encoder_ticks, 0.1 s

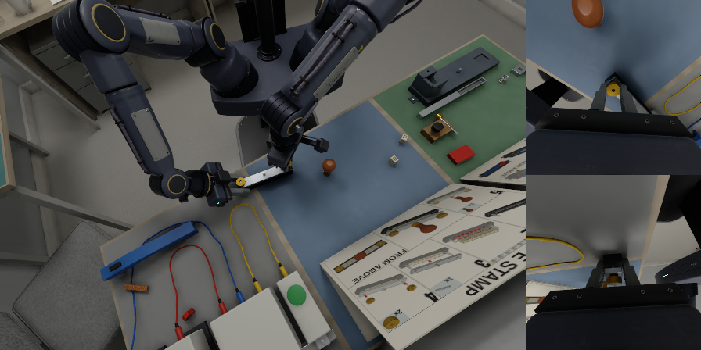R joints 14 39 0 97 21 58 53, 454 -176 20, -11 64 -76, -99 -17 0, 32. L joints -18 48 25 93 -40 62 -65, 431 -38 56, 0 0 -100, 79 -61 0, 24. Torso joints 439. Camera 734 -87 705, -40 -3 -92, 18 98 -12
2211,2489,2044,3150,2287,2703,2656,32,1847,2599,2333,3105,1592,2752,1309,24,439

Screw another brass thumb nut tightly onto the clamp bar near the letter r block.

2211,2490,2044,3149,2286,2704,2656,22,1888,2615,2394,3106,1545,2776,1038,13,439
